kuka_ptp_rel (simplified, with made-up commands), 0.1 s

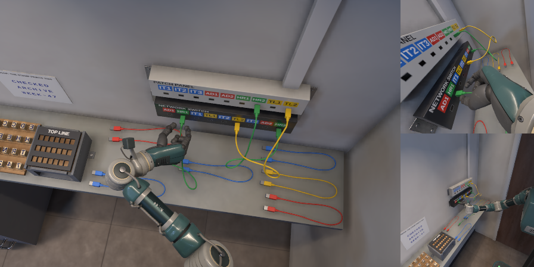R joints 45 11 -58 88 -33 -106 156, 663 -81 1066, 92 -9 -37, -10 -100 1, 11, tips 16 28 125, 15 65 125, 7 44 71, -10 40 65, -22 40 57. Torso joints 791. Base. Camera 246 -204 2076, 38 6 -93, 15 -99 0

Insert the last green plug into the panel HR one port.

PTP_REL {A1 -3.67, A2 -0.48, A3 2.03, A4 4.12, A5 -3.96, A6 -0.85, A7 -2.93}
GRIP(10.0)
SET_ring({ring_x 0.1, ring_y 0.1, ring_z 1.0})
